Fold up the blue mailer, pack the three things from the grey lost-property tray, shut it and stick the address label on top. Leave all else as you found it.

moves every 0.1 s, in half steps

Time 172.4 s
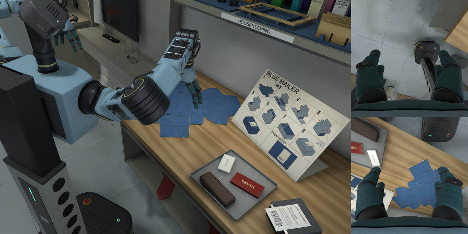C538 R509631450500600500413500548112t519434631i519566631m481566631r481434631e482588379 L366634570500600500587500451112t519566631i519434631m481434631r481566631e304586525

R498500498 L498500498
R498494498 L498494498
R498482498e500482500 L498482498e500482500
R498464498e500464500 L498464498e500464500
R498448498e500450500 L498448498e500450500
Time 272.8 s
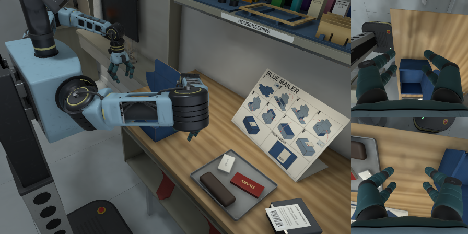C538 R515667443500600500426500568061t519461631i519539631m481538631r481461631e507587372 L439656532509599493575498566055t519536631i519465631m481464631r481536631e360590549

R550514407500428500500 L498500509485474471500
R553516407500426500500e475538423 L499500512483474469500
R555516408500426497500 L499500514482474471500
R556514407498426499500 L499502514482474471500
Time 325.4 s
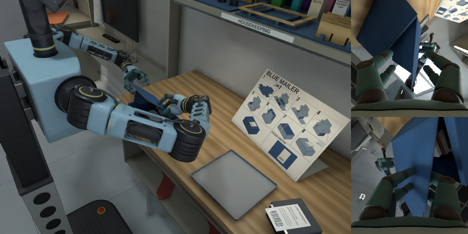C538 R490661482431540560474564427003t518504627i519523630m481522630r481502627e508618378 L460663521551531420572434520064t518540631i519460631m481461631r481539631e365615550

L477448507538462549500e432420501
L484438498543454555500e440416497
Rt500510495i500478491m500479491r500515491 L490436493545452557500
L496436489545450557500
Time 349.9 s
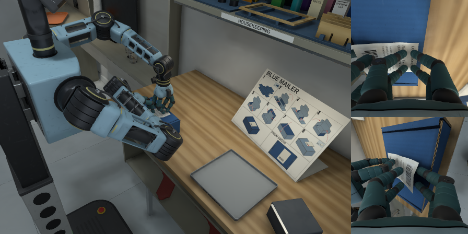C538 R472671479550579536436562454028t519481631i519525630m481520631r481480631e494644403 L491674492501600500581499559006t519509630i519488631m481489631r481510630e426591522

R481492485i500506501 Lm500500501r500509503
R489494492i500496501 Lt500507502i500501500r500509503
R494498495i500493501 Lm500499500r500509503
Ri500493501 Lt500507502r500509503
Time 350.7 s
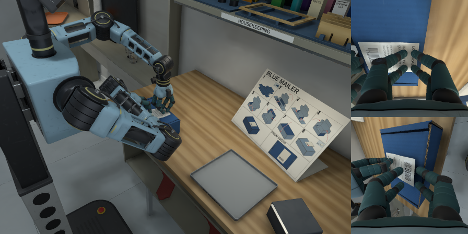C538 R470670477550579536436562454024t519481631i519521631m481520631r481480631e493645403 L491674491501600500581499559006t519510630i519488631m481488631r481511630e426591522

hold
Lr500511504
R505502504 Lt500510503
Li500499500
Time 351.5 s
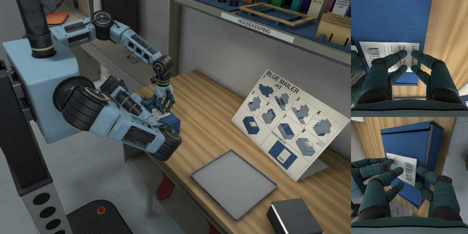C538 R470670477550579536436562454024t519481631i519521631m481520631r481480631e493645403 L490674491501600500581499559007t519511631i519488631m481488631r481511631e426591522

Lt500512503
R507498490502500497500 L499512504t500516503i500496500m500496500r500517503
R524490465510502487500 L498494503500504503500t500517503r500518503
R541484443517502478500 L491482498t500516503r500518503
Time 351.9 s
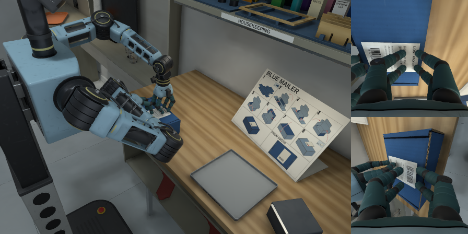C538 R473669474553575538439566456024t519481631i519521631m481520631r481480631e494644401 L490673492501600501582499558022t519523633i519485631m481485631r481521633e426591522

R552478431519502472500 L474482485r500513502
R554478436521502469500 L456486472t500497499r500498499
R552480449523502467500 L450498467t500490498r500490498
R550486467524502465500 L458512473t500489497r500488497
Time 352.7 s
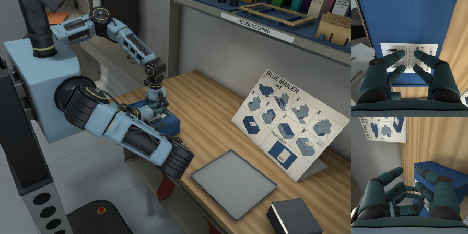C538 R493663462576537553469593479024t519481631i519520631m481520631r481480631e501635377 L482674486501600501582499557016t519516630i519484631m481484631r481516630e423588524

R560490478521500469500 L494492498t500498499i500506498m500506498r500496499
R567490468517500475500 L489480494t500496499i500509497m500508497r500493498
R575486451509500484500 L475478483m500508497e490478503
R574484438 L461484475t500501501i500496501m500496501r500502501e490476503
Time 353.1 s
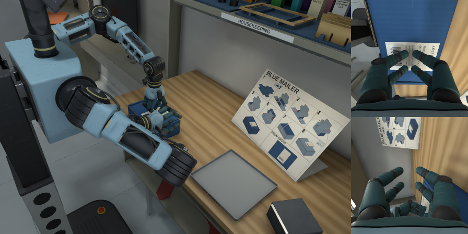C538 R505661456580522556482598488024t519481631i519520631m481520631r481480631e501629366 L480672485500600501582499557006t519513630i519491629m481491628r481511629e423586524

R566486440 L458498473
R549488452 L465514476
R529494472 L480526487
L490530497m500499501
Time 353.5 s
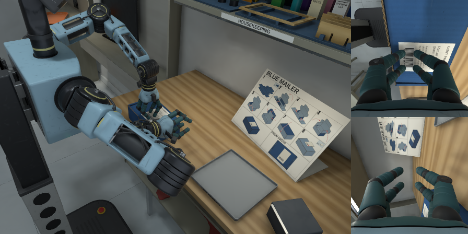C538 R513659448580521556483598488024t519481631i519520631m481520631r481480631e498620353 L475674481500600501582499557015t519515631i519484631m481484630r481515631e422584524

L496522502
hold
Lt500502501r500502501
hold
Lr500502502
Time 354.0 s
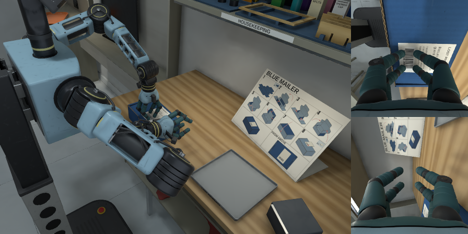C538 R513659448580521556483598488024t519481631i519520631m481520631r481480631e498620352 L475675481501600501582499557015t519515630i519484631m481484631r481515630e422585524

Lt500502502
Lt500503502r500503502
hold
Lr500504502
Lt500504502
R498498503
Lr500505502
hold
Lt500505502
Lm500499501
Lr500506503
Rt500496501i500503500m500504500r500496501 L496512502t500509502i500496501m500495501r500510503
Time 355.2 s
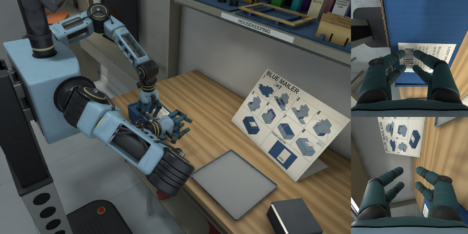C538 R513659448580521556483598488024t519481631i519520631m481520631r481480631e498620353 L475674481501600501582498557015t519515631i519484631m481484631r481515631e422585524

Rt500484501i500515500m500516500r500484501 L496494502t500523501i500485501m500481500r500524502
Rt500475500i500524499m500525499r500475500 L496468505t500539498i500473500m500465498r500540498
Rm500521500 L490448520t500541496i500475500m500472499r500543496
R496498499i500514499 L477436537497500500500t500515498m500484499r500521497
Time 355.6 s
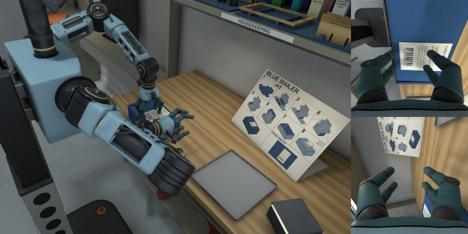C538 R514659448580521556482598488063t519459631i519539631m481539631r481461632e498620353 L475671482500600501582499557069t519549631i519464632m481459631r481546631e421583525

Ri500506500m500506500 L459444564t500497500m500496499r500501499
L447458586t500490502m500501500r500491501
L443472602498500499500t500493501m500501500
L441478608r500495501
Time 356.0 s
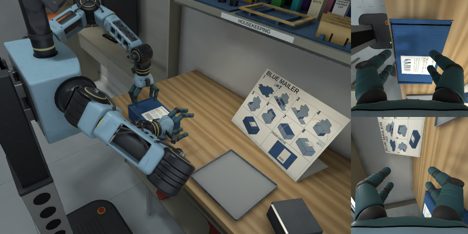C538 R513659448580521556483598488073t519455631i519545631m481544631r481455631e498620352 L469663493501600499582500557075t519547631i519456631m481455631r481548630e408578535

L441478608497500500500e403494552
L439478607e402496543
L437478606
L437478606500500500500
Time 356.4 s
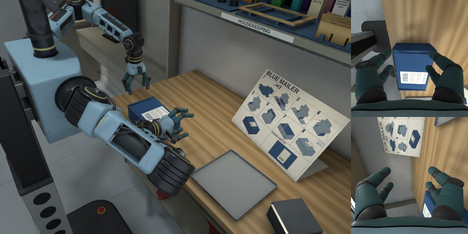C538 R513659448580521556483598488073t519455631i519545631m481545631r481455631e498620352 L458658514502600498582500557073t519545631i519456631m481455631r481545631e390578544

L443480598
L452484584500500500500
L466490557
hold
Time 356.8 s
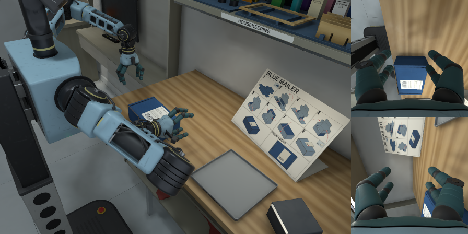C538 R513659448580521556483598488073t519455631i519545631m481545631r481455631e498620352 L449656529502600497582500557073t519545631i519456631m481455631r481545631e376580547

hold
hold
hold
hold
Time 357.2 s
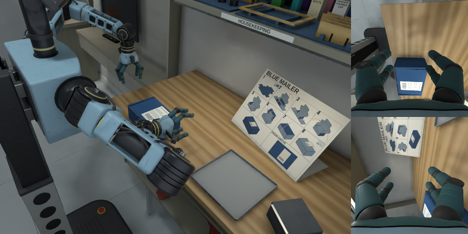C538 R513659448580521556483598488073t519455631i519545631m481545631r481455631e498620352 L449655530502600497582500557073t519545631i519456631m481455631r481545631e375580548

hold
hold
R497498498
hold
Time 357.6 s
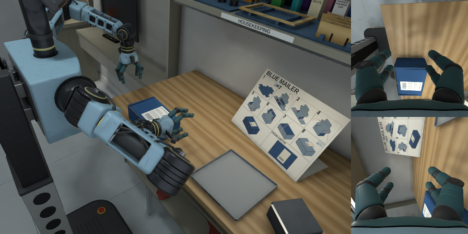C538 R513659448580521556483598488073t519455631i519545631m481545631r481455631e498620352 L449655530502600497582500557073t519545631i519456631m481455631r481545631e375580547

hold
hold
hold
hold
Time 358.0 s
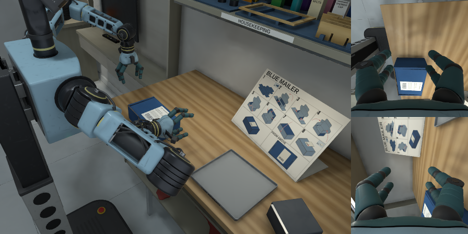C538 R513659448580521556483598488073t519455631i519545631m481545631r481455631e498620352 L449655530502600497582500557073t519545631i519456631m481455631r481545631e376580548

done
